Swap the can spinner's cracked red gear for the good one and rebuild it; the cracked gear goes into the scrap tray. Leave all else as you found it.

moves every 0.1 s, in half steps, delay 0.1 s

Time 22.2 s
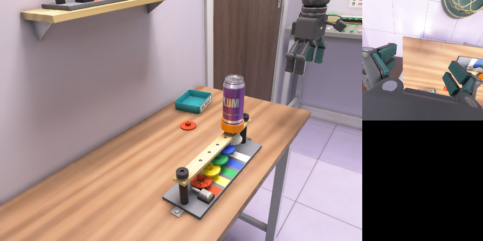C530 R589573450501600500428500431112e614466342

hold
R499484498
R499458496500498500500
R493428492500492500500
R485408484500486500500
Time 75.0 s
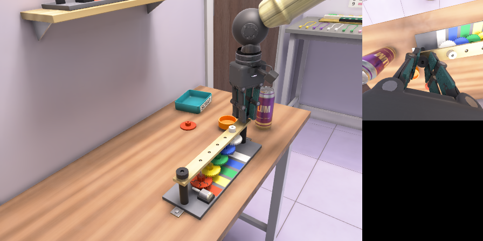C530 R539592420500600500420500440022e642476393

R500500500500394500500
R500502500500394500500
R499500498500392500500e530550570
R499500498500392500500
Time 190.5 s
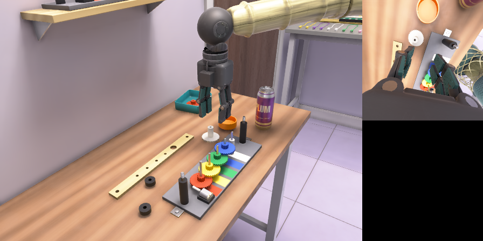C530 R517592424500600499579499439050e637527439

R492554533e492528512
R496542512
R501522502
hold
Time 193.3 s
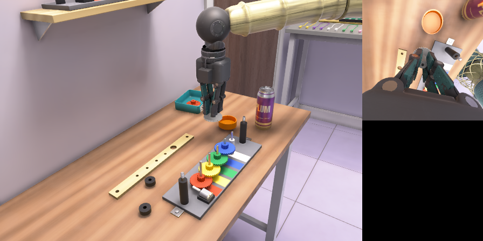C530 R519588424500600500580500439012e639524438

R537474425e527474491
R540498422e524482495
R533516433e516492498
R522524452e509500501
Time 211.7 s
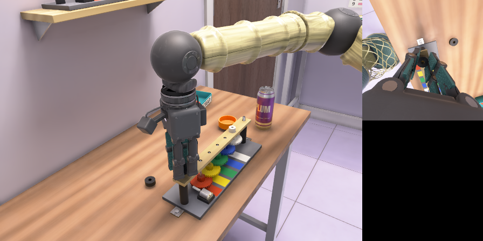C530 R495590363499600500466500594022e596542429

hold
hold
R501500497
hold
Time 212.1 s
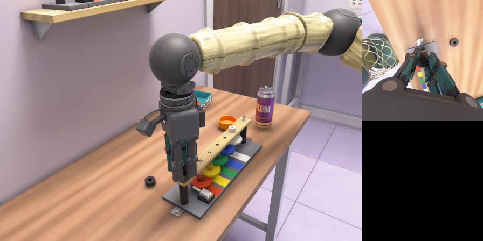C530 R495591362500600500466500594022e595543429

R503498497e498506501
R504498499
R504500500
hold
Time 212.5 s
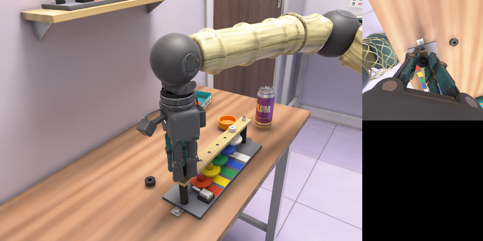C530 R495591363499600500466500594022e596543429

R503500503
hold
R501500504
hold
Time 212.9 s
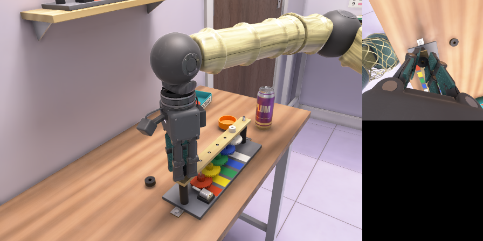C530 R495591363499600499466500594022e596544430

R499500503
hold
R498500501
hold
R499498498
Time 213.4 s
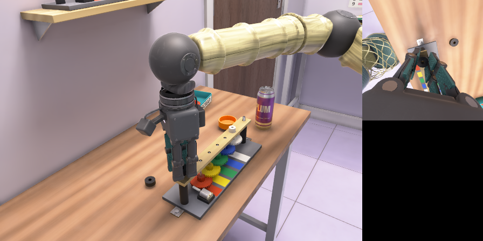C530 R495591363500600499466500594022e595543429

hold
R501500497
hold
R503500501
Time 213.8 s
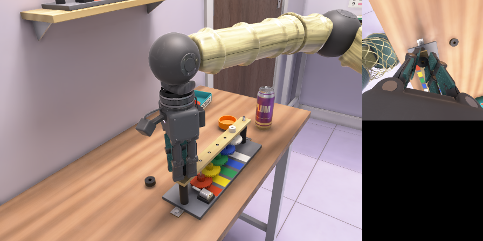C530 R495591362500600500466500594022e595543429

R503506501
R500510500
R500508500
hold
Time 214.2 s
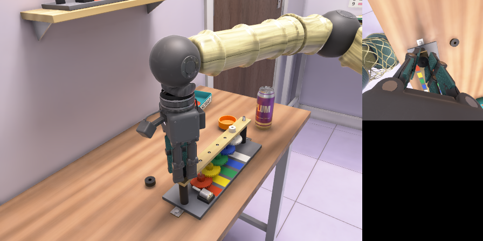C530 R495592363500600500466500594022e595543429

hold
R503504501500526500500e502496499
R503504501500556500500
R502504499500580500500e506476493
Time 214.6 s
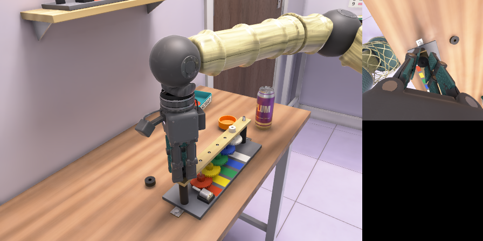C530 R495592363499600500485500599022e596542429

R502504499500596500500e505472491
R502504499500606500500e509466490
R503504501500608500500
R503504501500608500500e509462486
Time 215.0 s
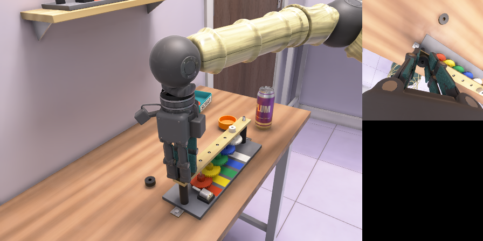C530 R495592363499600500557500582022e598534426

R503504501500610500500
R503504501500610500500e509460484
R503504501500610500500
R503504501500610500500e509458479
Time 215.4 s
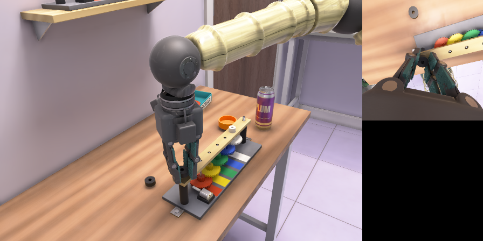C530 R495592363500600500599500515022e599525422

R503504501500610500500
R503504501500610500500e509456475
R503504501500610500500
R503504501500610500500e506452467
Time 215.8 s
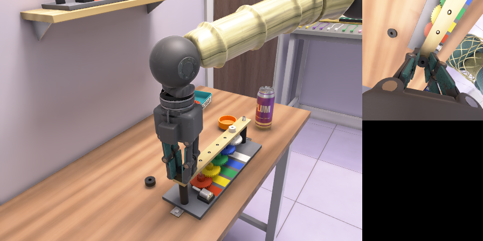C530 R495592363500600500579500438022e601515417

R503504501500610500500
R503506501500608500500e506452461
R503506501500610500500
R503506501499610498500e504450451
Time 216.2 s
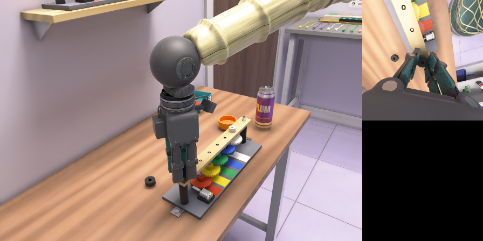C530 R495593363499600500509500400022e603504408

R503506501499610498500e502452450
R503506501499610498500e502452445
R503506501499610498500e500452440
R503506501499608498500
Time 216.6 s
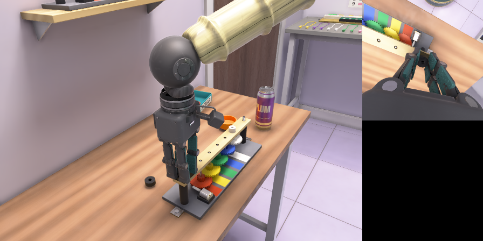C530 R495593363500600500434500425022e603493396

R503506501500610500500e499452432
R502506499500610500500
R503506501499610498500e495458422
R502506499499610498500
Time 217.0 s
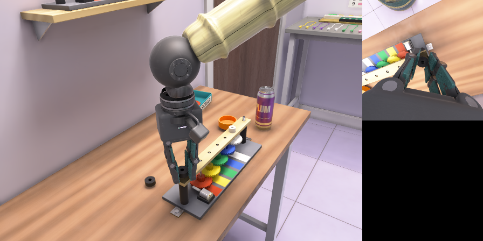C530 R495593363500600499400500497022e603483380

R503506501500606500500e490466416
R502506499502592499500
R503506501499574498500e491482439
R503506501500544500500
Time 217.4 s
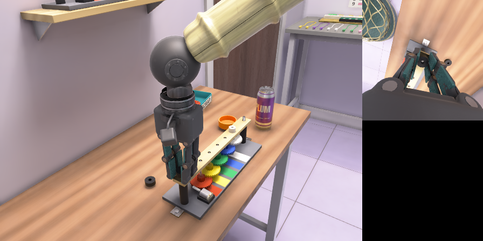C530 R495593363499600499420500560022e601477365

hold
hold
R502506499499502498513
hold
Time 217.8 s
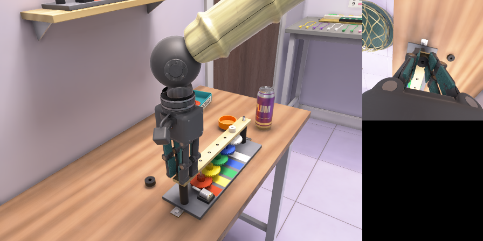C530 R495593363500600499425500566028e601477363

R500502500
hold
R500498500502496499500
R500500500502474499500e503506523
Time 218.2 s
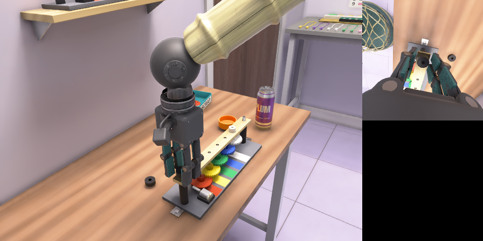C530 R495593363500600500424500565035e601477363

R500500500500448500500
R501500502498422501500
R500500500500404500500e509532582
R499500498500394500500
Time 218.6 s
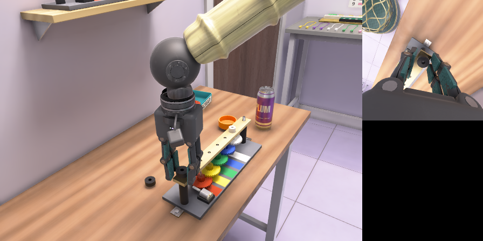C530 R496593363500600500401500516035e602482376

R500500500500392500500e505542584
R500500500500392500500
R500500500500392500500e501548573
R499500498500394500500
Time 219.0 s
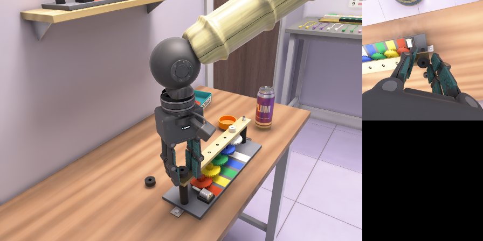C530 R495593363500600500421500439035e603491393

R500500500500394500500e498552565
R500498500500392500500
R500500500500392500500e494554556
R500500500500394500500
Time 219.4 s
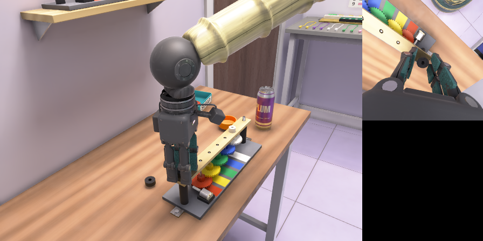C530 R495593363500600500489500401035e603502406

R499500498500394500500e493552546
R499500498500392500500
R500502500500392500500e492552540
R500500500502392499500e491554536
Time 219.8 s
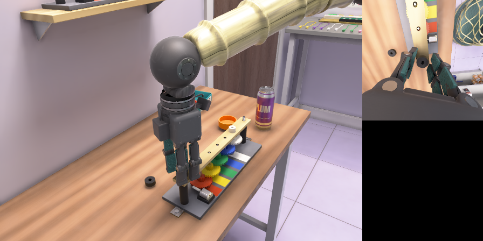C530 R495593363500600500565500424035e602513415

R500500500502392499500
R501500497500392500500e490548530
R501498497500392500500
R500500500500392500500e490546523
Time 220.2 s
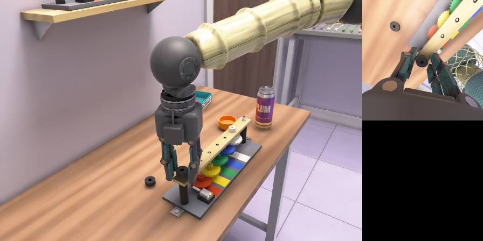C530 R495593363499600500600501495035e600523422

R500500500500392500500
R500500500500392500500e488546520
R500498500500392500500
R499502498502392499500e488542513
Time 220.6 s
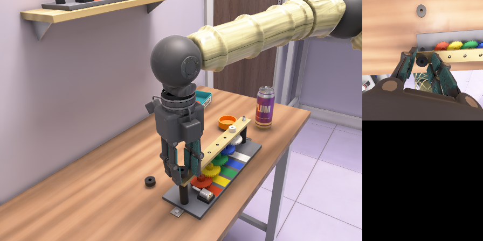C530 R495592363499600500572501569035e598533426

R499500498502394499500
R499500498500394500500e490540513
R500498500500398500500e490540513
R500502500500410500500
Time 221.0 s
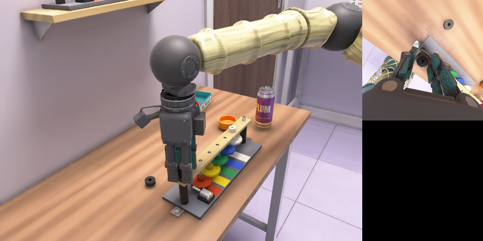C530 R495592363499600500501500600035e596541429

R499500498500426500500e493522505
R499498498500456500500
R500500500500484500500
hold
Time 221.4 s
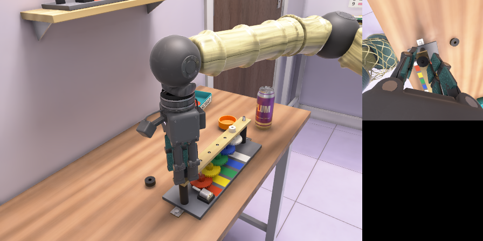C530 R495592363499600499466500594035e595544430

R500500500502500499465
R500500500
hold
hold
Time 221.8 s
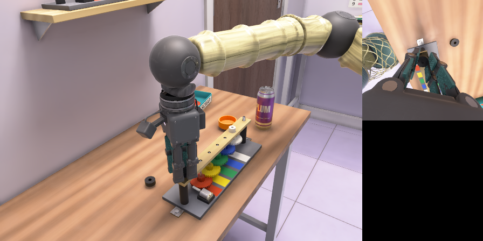C530 R495592363500600500466500594022e595544429

R500500500500502500500
R502500499500522500500e503498501
R502500499500548500500
R502500499500574500500e507478495
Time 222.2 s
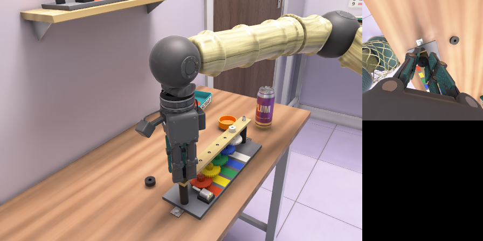C530 R495592363500600500483500598022e595543429

R502500499500594500500
R502500499498604501500e509466490
R502500499500608500500e509466490
R502500499500608500500
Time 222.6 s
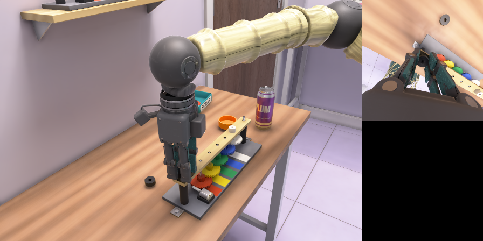C530 R495592363500600500554500584022e597536427

R502500499500610500500e511460485
R502500499500610500500
R502500499498608501500e510458483
R502500499500608500500e510458481
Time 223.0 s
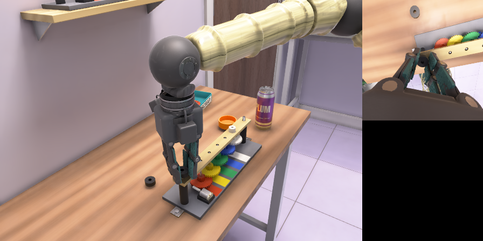C530 R495592363500600500598500519022e599526423

R503500501500610500500e511456478
R503500501500610500500
R503500501500610500500e510452472
R502500499500610500500
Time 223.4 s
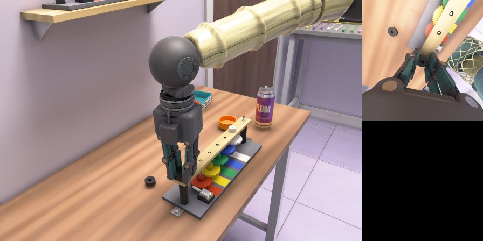C530 R495593363500600500581500442022e601517418

R502500499500610500500e508452467
R502500499500610500500
R503500501500610500500e508450460
R503500501500610500500
